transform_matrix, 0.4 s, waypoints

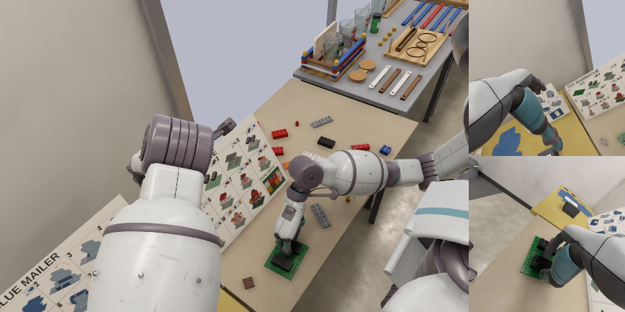R 413 76 31, -1 3 -100, -2 100 3, 12, tips 22 35 152, 32 80 155, 9 55 79. L 520 328 505, 0 0 -100, -100 0 0, 119, tips 22 14 152, 30 -130 154, 6 -130 154. Base. Camera 110 517 1052, 50 -46 -74, -76 -63 -12
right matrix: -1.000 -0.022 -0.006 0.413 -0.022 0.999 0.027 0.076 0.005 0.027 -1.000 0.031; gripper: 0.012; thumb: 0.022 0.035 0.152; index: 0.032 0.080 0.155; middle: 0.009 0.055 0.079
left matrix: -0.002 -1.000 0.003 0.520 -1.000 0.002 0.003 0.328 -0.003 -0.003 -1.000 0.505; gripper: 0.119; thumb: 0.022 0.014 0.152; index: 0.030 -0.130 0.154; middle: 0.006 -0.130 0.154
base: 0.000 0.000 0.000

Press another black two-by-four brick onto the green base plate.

right matrix: -0.999 -0.034 -0.012 0.412 -0.034 0.999 0.027 0.075 0.011 0.027 -1.000 0.035; gripper: 0.014; thumb: 0.022 0.034 0.152; index: 0.032 0.081 0.155; middle: 0.009 0.055 0.078
left matrix: 0.001 -1.000 0.000 0.520 -1.000 -0.001 -0.001 0.328 0.001 0.000 -1.000 0.506
base: 0.001 0.000 0.001
